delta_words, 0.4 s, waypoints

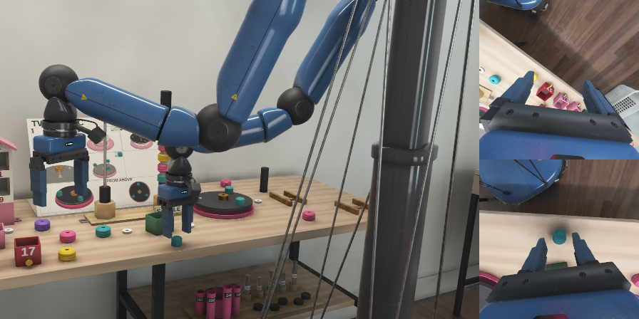R -135 472 1289, 1 100 0, -72 1 -69, 51. L -346 315 1034, 0 100 0, -51 0 -86, 94. Base. Camera 1273, 1 21 98, 100 -6 0

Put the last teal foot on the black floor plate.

R down 25 tipleft 1 close 5 L right 0 B500500500
